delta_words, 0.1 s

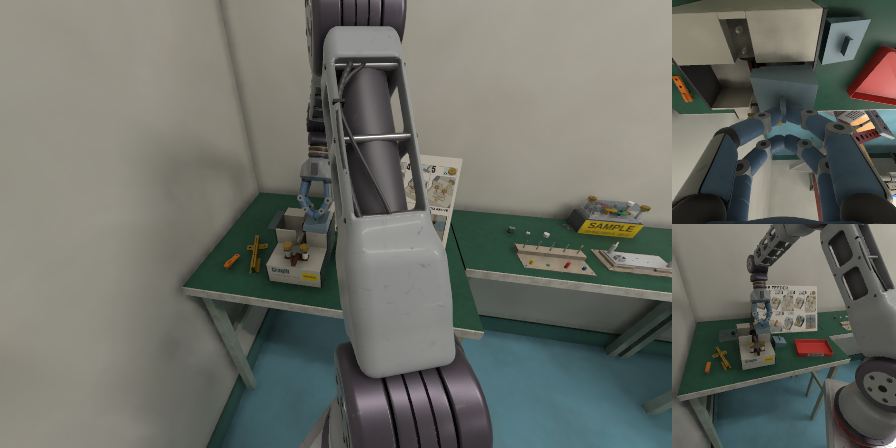R -58 406 598, -8 89 -44, 98 0 -18, 0, tips 18 -8 146, 18 8 146, -18 5 145, -18 -5 145. Base. Head -50 37. Camera 1388, 0 60 80, 100 0 0

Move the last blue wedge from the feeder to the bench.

R right 14 up 32 away 3 ccw 7 close 1t500515492i500478489m500479489r500521489 B500500500
